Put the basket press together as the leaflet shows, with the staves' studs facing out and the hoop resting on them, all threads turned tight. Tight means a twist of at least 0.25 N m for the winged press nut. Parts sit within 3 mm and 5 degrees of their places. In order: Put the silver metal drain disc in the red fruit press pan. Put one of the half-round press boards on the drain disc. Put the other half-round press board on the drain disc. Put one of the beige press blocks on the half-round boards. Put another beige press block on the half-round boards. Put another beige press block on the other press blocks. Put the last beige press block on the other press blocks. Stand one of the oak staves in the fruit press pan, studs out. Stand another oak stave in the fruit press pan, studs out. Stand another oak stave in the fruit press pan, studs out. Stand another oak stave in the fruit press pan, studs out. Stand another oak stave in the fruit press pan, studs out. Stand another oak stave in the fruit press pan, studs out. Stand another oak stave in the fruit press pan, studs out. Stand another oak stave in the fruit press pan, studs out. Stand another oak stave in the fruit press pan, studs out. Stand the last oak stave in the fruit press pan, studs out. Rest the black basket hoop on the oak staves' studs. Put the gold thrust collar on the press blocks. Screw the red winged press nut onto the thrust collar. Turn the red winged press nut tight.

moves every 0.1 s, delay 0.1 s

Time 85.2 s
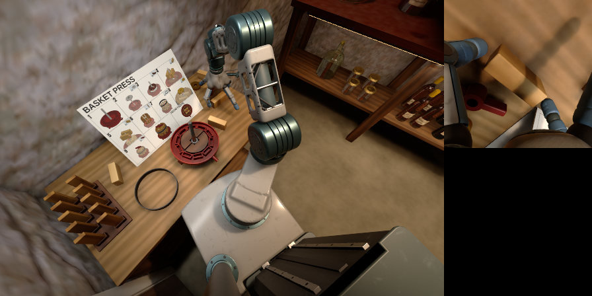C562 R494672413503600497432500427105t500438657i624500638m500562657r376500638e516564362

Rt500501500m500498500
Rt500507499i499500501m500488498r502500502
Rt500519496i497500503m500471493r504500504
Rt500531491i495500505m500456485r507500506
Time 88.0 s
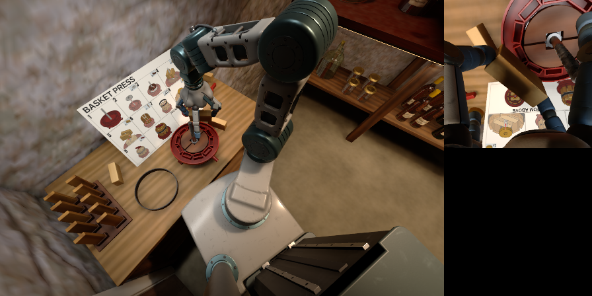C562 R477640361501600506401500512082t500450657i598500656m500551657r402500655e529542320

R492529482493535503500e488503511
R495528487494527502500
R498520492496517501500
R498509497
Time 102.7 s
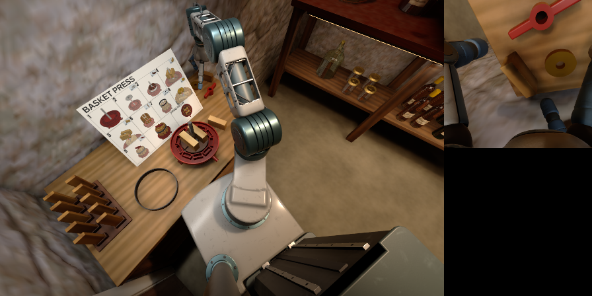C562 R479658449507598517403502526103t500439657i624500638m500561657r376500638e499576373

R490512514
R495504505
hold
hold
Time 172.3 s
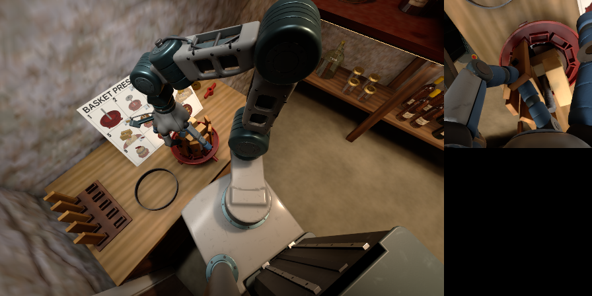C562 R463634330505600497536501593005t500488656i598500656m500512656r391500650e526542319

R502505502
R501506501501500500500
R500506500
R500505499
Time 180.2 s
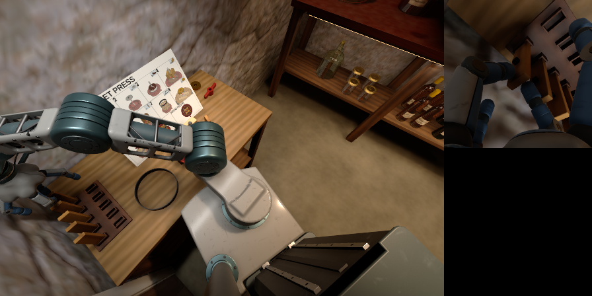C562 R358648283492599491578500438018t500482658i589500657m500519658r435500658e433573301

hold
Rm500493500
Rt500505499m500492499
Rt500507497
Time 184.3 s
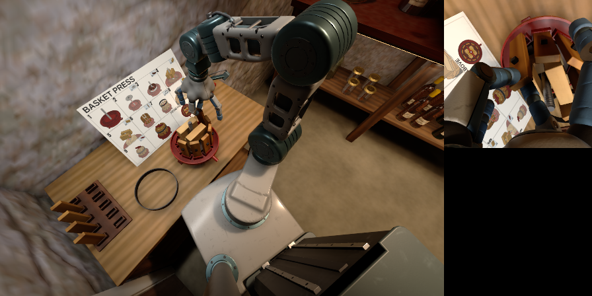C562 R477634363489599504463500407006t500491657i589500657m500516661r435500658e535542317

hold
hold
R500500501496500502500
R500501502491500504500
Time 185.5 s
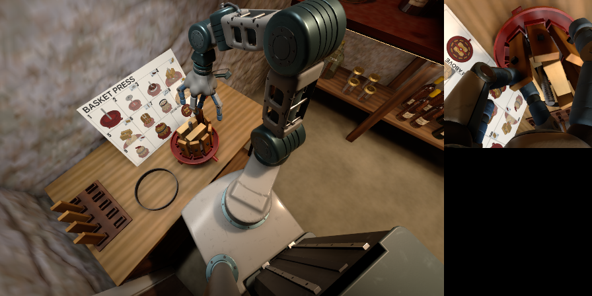C562 R477634364482598488463483409006t500491657i589500657m500517661r435500658e533542323

R499504500
R500505500
R500505500
R500506500
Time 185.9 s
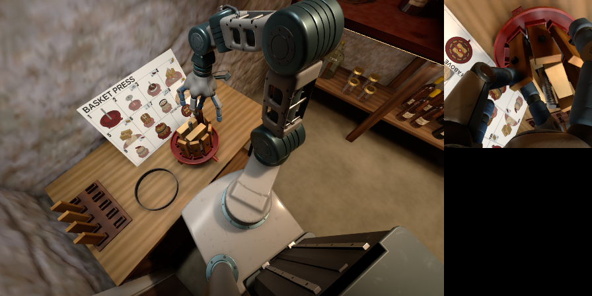C562 R477636364482598488463483409006t500492657i589500657m500517661r435500658e532543324

R500506500
R500506500
R500506499
R500506499
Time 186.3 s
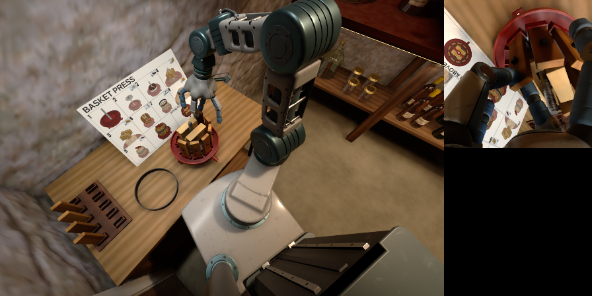C562 R477638364482598488463483409006t500492657i589500657m500517661r435500658e531543325

R500505500
R500503500
hold
hold
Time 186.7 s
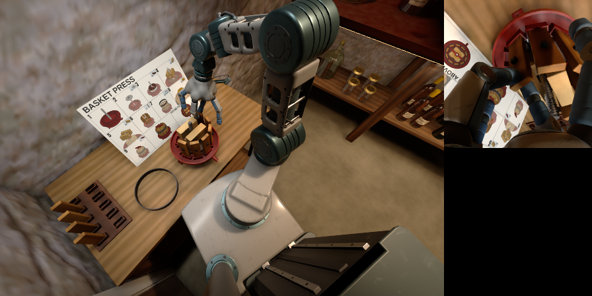C562 R477640364482598488463483409006t500492656i589500657m500517661r435500658e531543325

Rt500497501m500488494
Rt500491499m500504501
Rt500491499m500506501
Rt500491498m500509501
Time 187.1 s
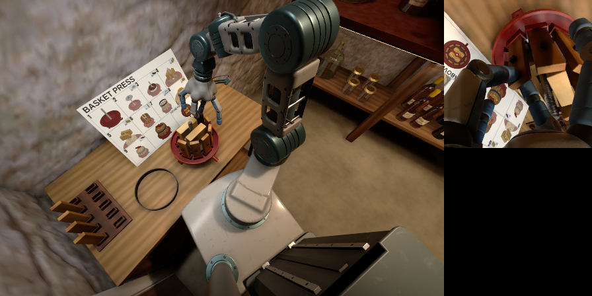C562 R477640364482598488463483409015t500484656i589500657m500518661r435500658e531543325

Rt500489499m500505500
Rt500485501m500500499
Rt500481503m500498499
Rt500479503m500498499
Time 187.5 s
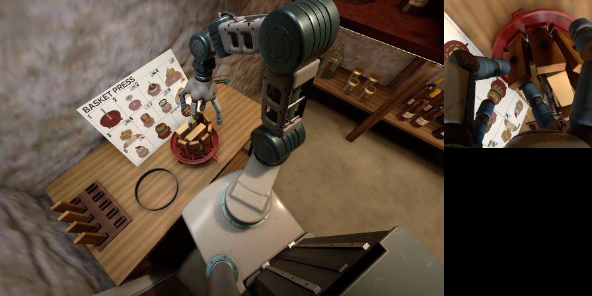C562 R477640364482598488463483409035t500467657i589500657m500522661r435500658e531543325

Rt500479501m500500498
Rt500481499m500502498
Rt500487499
Rm500501499
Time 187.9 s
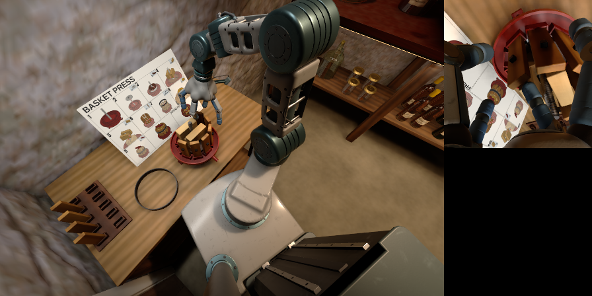C562 R477640364482598488463483409058t500444658i589500657m500522659r435500658e531543325

Rm500500499
hold
hold
hold
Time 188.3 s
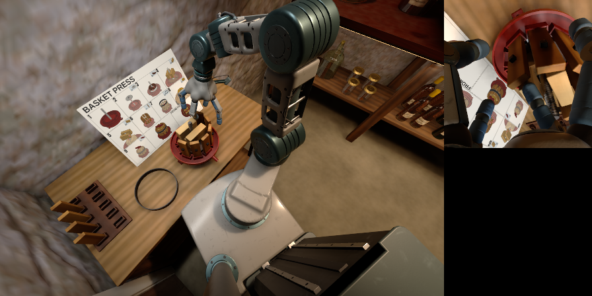C562 R477640364482598488463483409062t500440657i589500657m500522658r435500658e531543325

R500499500
hold
R499492500
R498482499499501499500
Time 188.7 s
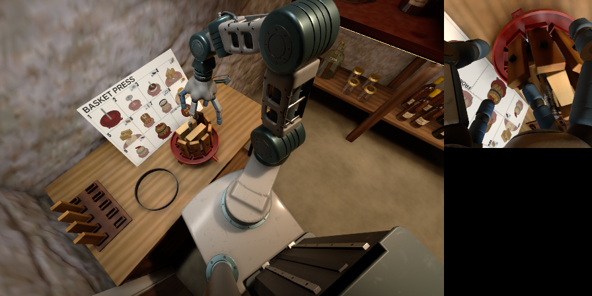C562 R477640364482598488463483409062t500440657i589500657m500522658r435500658e531543325

R494476495498505498500
R488478489496511497500
R487484489495511497500
R493492494497506498500
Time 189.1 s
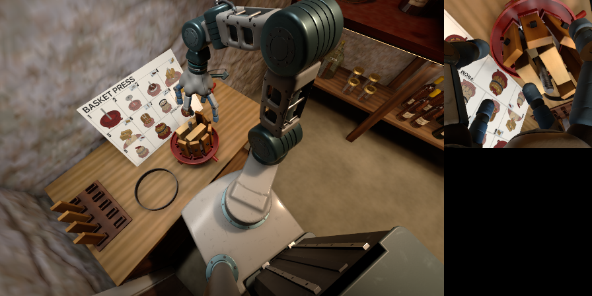C562 R473631361484598487453481414062t500440657i589500657m500522658r435500658e531542323

hold
hold
hold
hold
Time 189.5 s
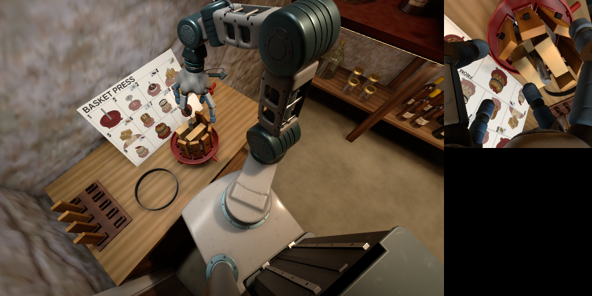C562 R472630360485598486451480415062t500440657i589500657m500522658r435500658e530542323

Ri497500500m500507499r511500500
Ri485500504m500508500r512500501
Ri483500504m500516504r508500503
Ri483500504m500516504r506500503
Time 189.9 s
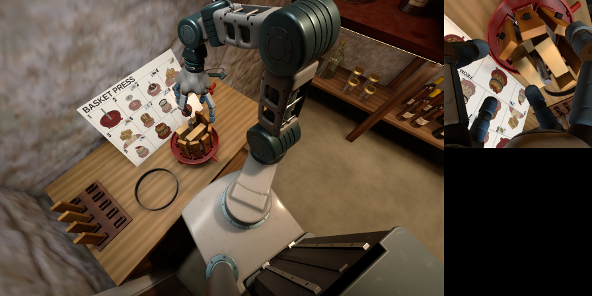C562 R472630360485598486451480415069t500440657i582500659m500528657r444500658e530542323

Ri483500502m500517503r508500502
Ri483500502m500517502r511500501
Ri483500501m500517501r512500500
Ri483500500m500517500r512500499
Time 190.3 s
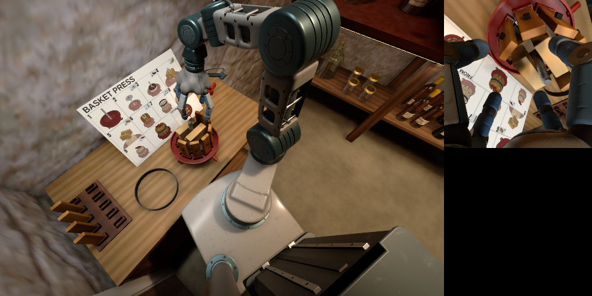C562 R472630360485598486451480415089t500440657i561500663m500549662r454500661e530542323

Ri483500499m500517499r512500499
Ri483500498m500517498r512500499
Ri483500497m500517498r511500499
Ri485500497m500517497r511500498
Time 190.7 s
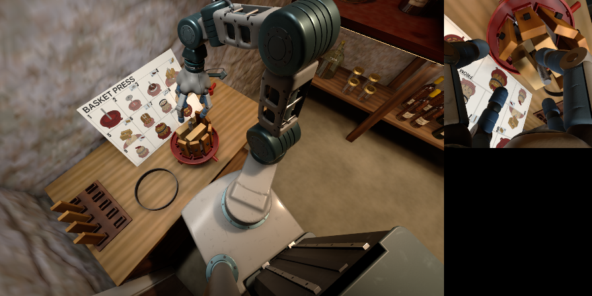C562 R472630360485598486451480415112t500440657i538500661m500571661r469500660e530542323

Ri486500497m500514497r511500498
R493496496499506499500i488500498m500511497
R482489487497516496500i490500498r504500499
R468485477495528493500
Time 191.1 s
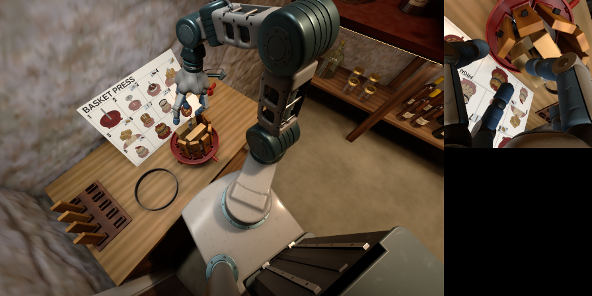C562 R470628359485598485445479419126t500440657i524500659m500585658r479500658e530542323

R457487468494539492500m500501500
R450492462494544492500
R449498459494546492500
R448503459494546493500
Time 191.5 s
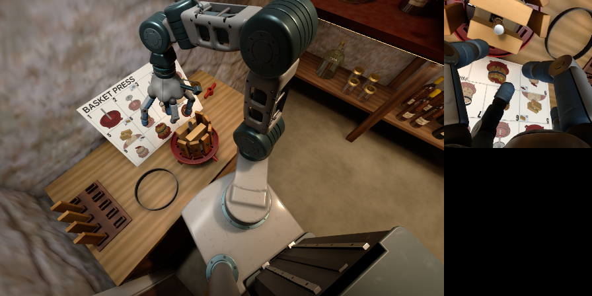C562 R453624345488598485409483462128t500440657i520500658m500587657r480500658e522542322

R448506459495545493500
R449507459495545494500
R449508459496545494500
R449509459496545494500
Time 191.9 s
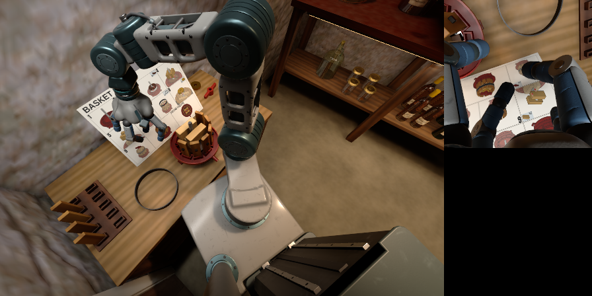C562 R429627325489599487406495535127t500440657i520500658m500587657r480500658e503542321

R449510459496545494500
R449511459496545495500e452506491
R449510459496545495500
R450510459496545495500
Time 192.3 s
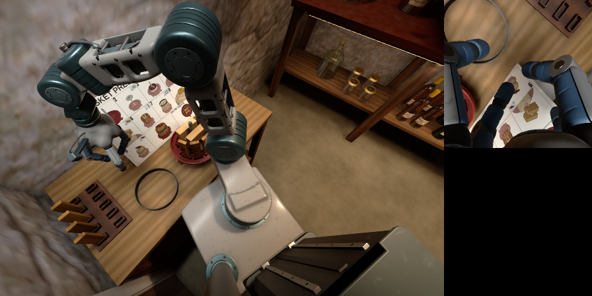C562 R410631310490599488440504580127t500440657i520500658m500587657r480500658e487544318

R449510460496545495500
R449511459497545495500
R450510460497545495500
R450510460497544495500
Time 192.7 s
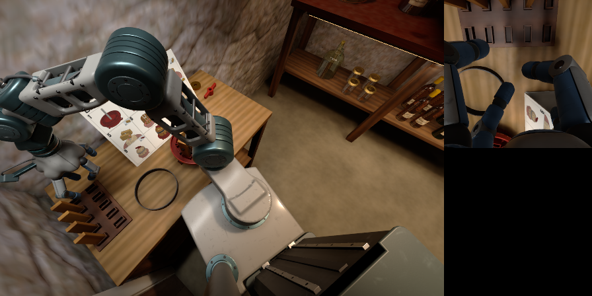C562 R389635292492599489502511599127t500440657i520500658m500587657r480500658e465548309

R451511462497543496500
R458512467498537497500
R469513476498527498500
R482511487499517499500
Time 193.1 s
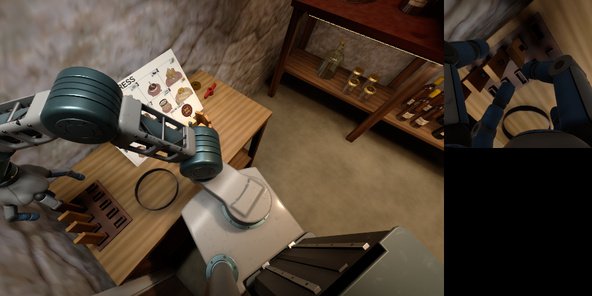C562 R370640277493599491555512582127t500440657i520500658m500587657r480500657e445556297

R493505497
hold
hold
hold
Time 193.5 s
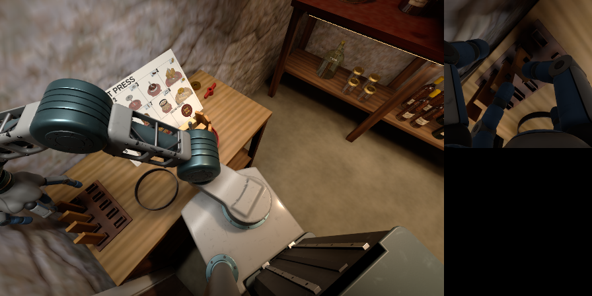C562 R367642275492599491564512576127t500440657i520500658m500587657r480500657e440559294

R500512501500502500500
R499522501500504500500
R499518501
R500507500
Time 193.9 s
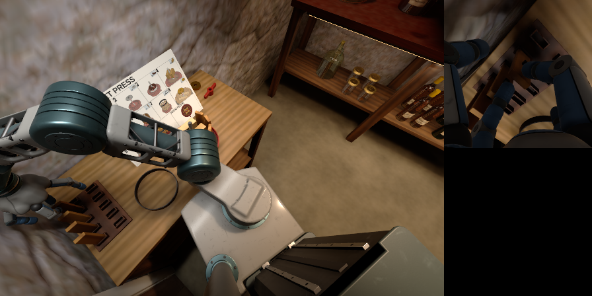C562 R367648275492599491566512574127t500440657i520500658m500587657r480500657e439560294

hold
hold
hold
Ri493500500r507500500
hold
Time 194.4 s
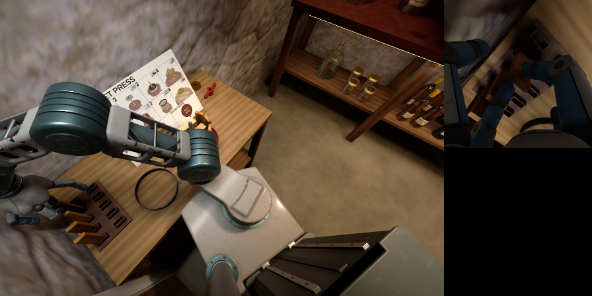C562 R367649275492599491566512574127t500440657i520500658m500587657r480500657e439560294

Ri493500500r507500500
Ri494500500r506500500
Ri493500500r507500500
hold
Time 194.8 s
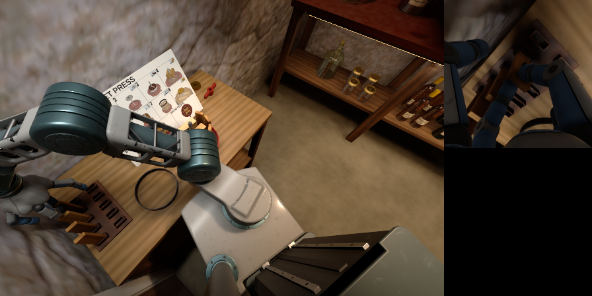C562 R367648275492599491566512574127t500440657i514500658m500587657r486500658e439560294

Ri491500498r508500498
Ri487500495r512500495
Ri486500493r515500493
Ri488500494r514500493
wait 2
R500488500
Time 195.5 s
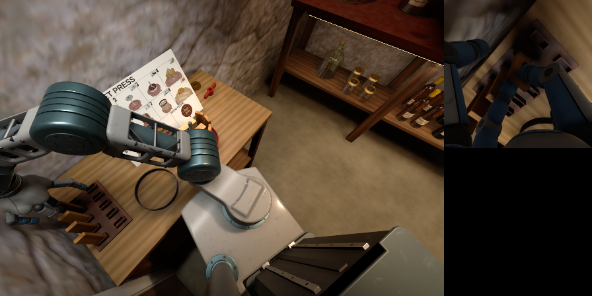C562 R367648275492599491566512574127t500440657i513500660m500587657r487500660e439560294

R501475502499501500500
R507471507499503500500
R515477515500505499500
R527483527500509499500
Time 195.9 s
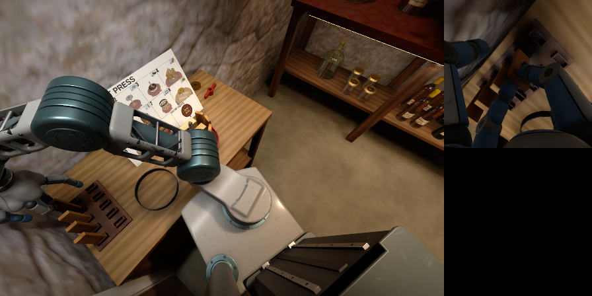C562 R368640276492599490568513573127t500440657i513500660m500587657r487500660e442557295

R538488538500512499500e539482525
R546491545500514499500
R548493547499514499500
R547494546499512499500
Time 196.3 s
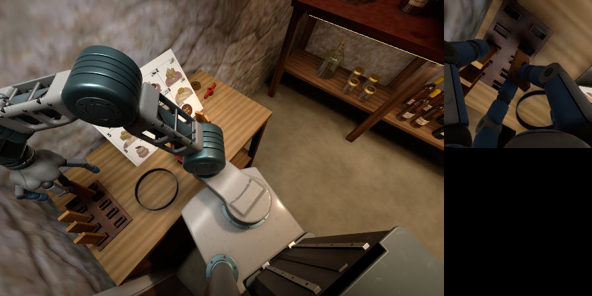C562 R382635290491599492578512561127t500440657i513500660m500587657r487500660e457550304

R548494546500511499500
R548494548500509499500
R547494548500506499500
R545494549500504499500
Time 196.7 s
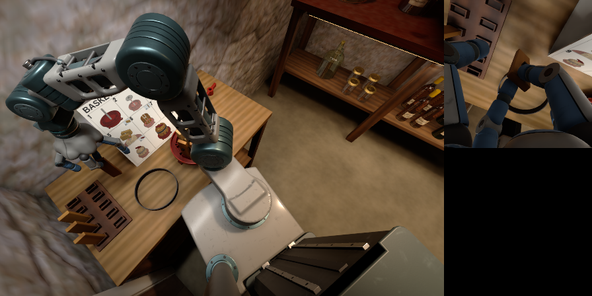C562 R402632310490599493587513547127t500440657i513500660m500587657r487500660e477544313

R544494550501502499500
R543494550501500500500
R543494551501498500500
R544495550502498500500
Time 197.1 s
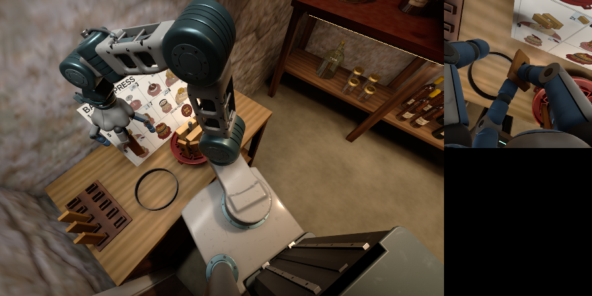C562 R420630331489599494589513544127t500440657i513500660m500587657r487500660e493542318

R546497548e531500508
R549499544501503500500e532500506
R553501540501506500500e531500502
R556505532500510499500
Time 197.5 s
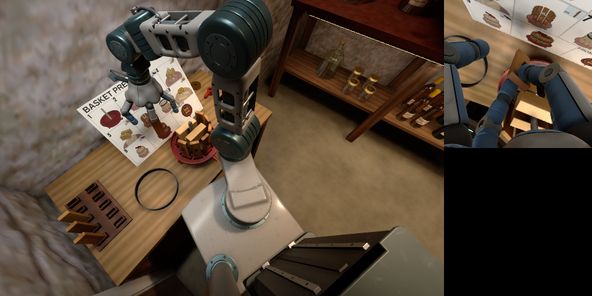C562 R440628352489599495589512545127t500440657i513500660m500587657r487500660e507542321

R555508525499513499500
R545511517499513500500
R532512510500510500500
R516508504500505499500
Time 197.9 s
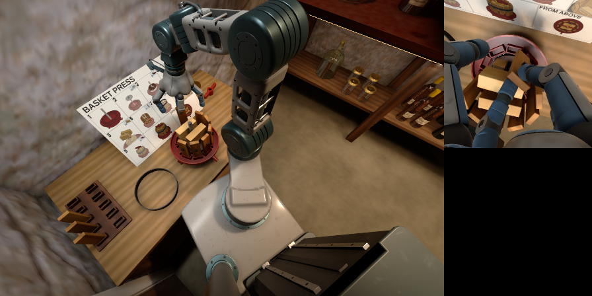C562 R461632363488599496595513530127t500440657i513500660m500587657r487500660e518542319

R505503501
hold
hold
hold
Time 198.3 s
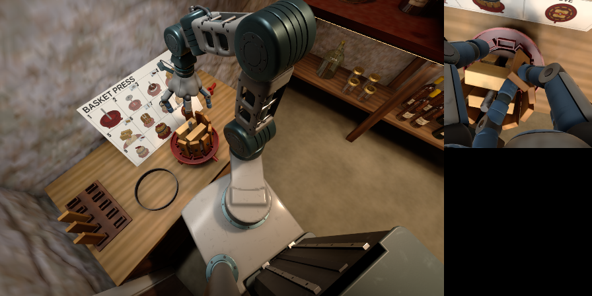C562 R466634364488599497596512525127t500440657i513500660m500587657r487500660e520542319

R499502500
R499504500
R499505500
R500505500
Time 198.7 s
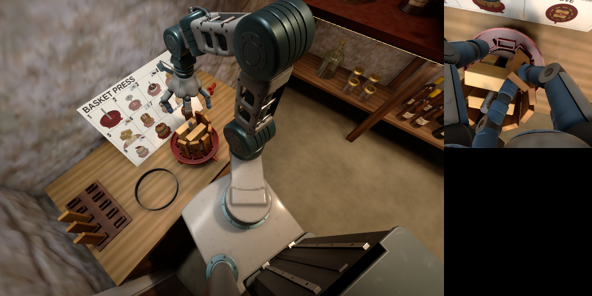C562 R466635364488599497596512526127t500440657i513500660m500587657r487500660e520542319

R500506500
R500506500
R500506500
R500506500
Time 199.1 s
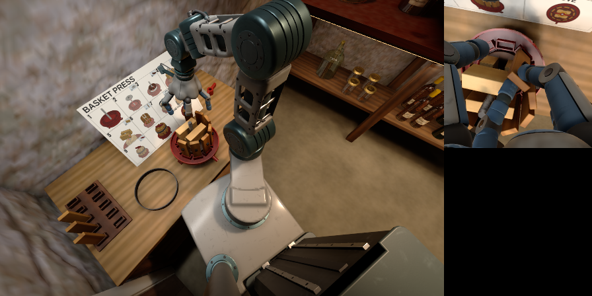C562 R465637364488599497596512526127t500440657i513500660m500587657r487500660e519542320

R501506500
R500504500
hold
R500500500
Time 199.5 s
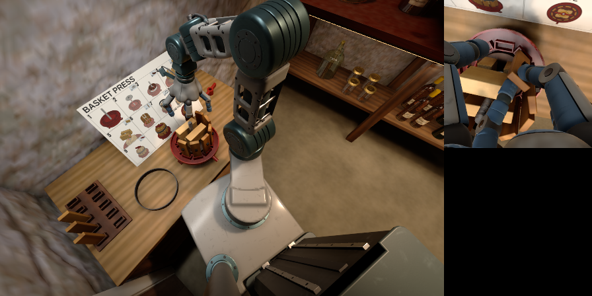C562 R466639364488599497596512526127t500440657i513500660m500587657r487500660e518542321

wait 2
Ri507500500r504500497
Rr503500497
Ri507500500r503500497
Ri507500500r504500497
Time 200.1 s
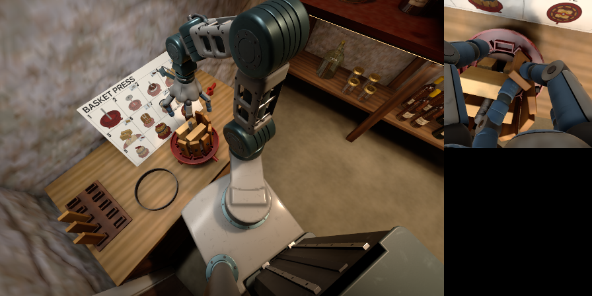C562 R465639364488599497596512526127t500440657i518500661m500587657r489500658e518542321

Ri503500500r503500498
Ri500500499r501500500
Ri498500498r499500501
hold
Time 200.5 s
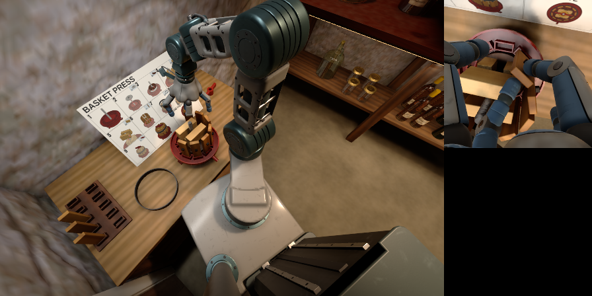C562 R465639364488599497596512526127t500440657i523500661m500587657r492500656e518542321

Ri500500498
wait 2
R500499500
R500496500
R499486499
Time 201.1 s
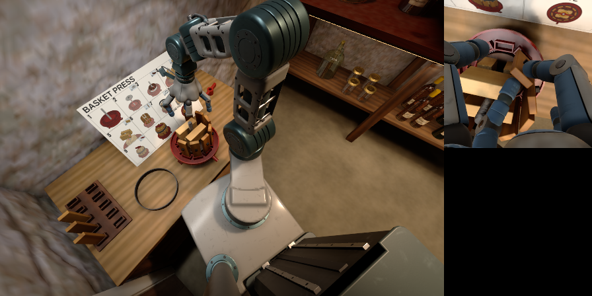C562 R466639364488599497596512526127t500440657i522500658m500587657r491500657e518542321

R496477497499498500500
R488477489498493499500
R478483479497486497500
R467492466498478494500
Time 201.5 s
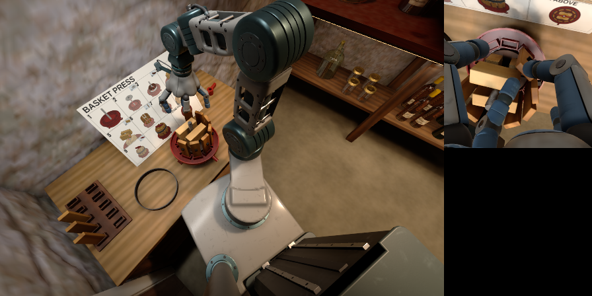C562 R462631361489599494594512532127t500440657i522500658m500587657r491500657e517542319

R460500456500472491500
R458506451502470489500
R459508450505470489500
R467511452506476491500
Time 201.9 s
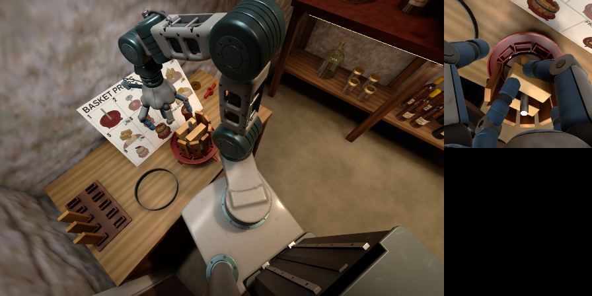C562 R449631345503600493579502562127t500440657i522500658m500587657r491500657e508542320

R476513455506483494500
R492518462504492501500e494500496
R504523470501499507500
R511525481499503509500
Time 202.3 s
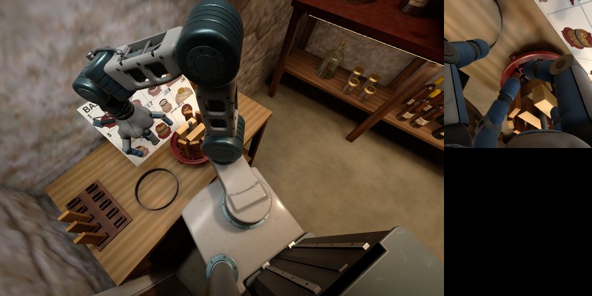C562 R440638325511599504559490580127t500440657i522500658m500587657r491500657e499542317

R510523489499504508500
R505514494
R503505499
hold
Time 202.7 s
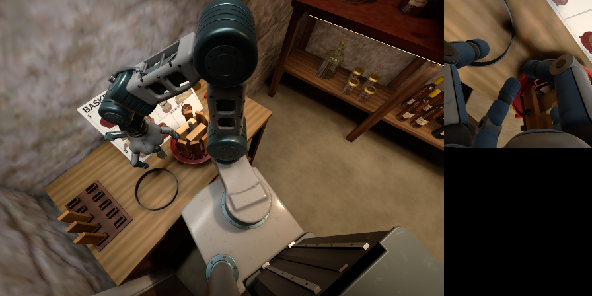C562 R442645321502600503563496578127t500440657i522500658m500587657r491500657e501542317

hold
hold
hold
hold
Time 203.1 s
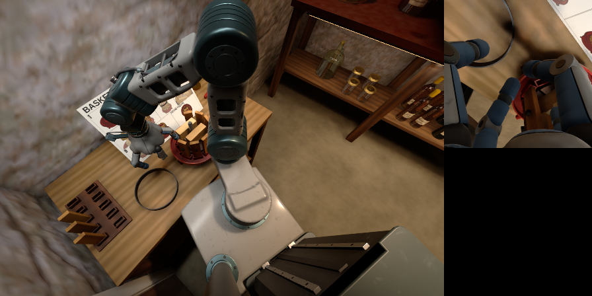C562 R442646321502600503563496578127t500440657i522500658m500587657r491500657e502542317

R501500502
R502500503
R503500504
R503499503
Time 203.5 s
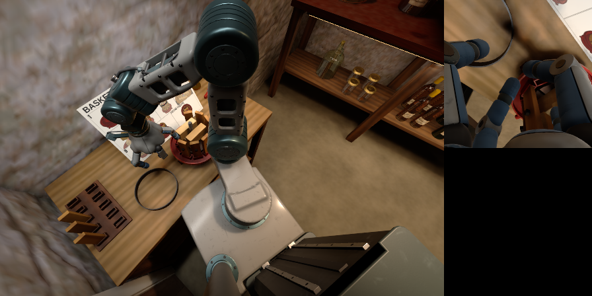C562 R443646322502600503563496578127t500440657i522500658m500587657r491500657e502542317

R502499503
R502500502
hold
R501500501
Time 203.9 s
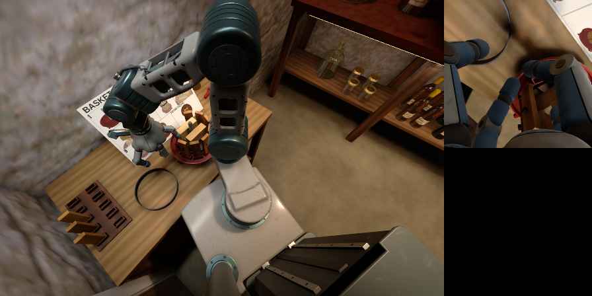C562 R444645323502600503563497578127t500440657i522500658m500587657r491500657e503542317

hold
R500500500
R498499498
R496497496
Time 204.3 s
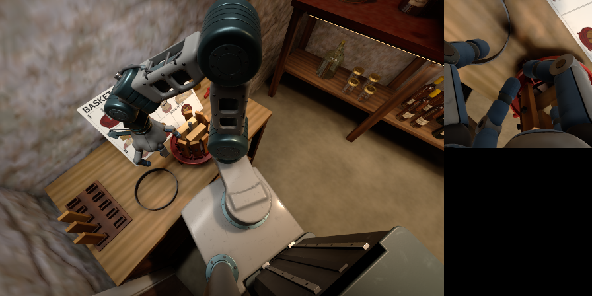C562 R444646323502600503563497578127t500440657i522500658m500587657r491500657e503542317

R495493493
R494491492
R496494495
R498498498
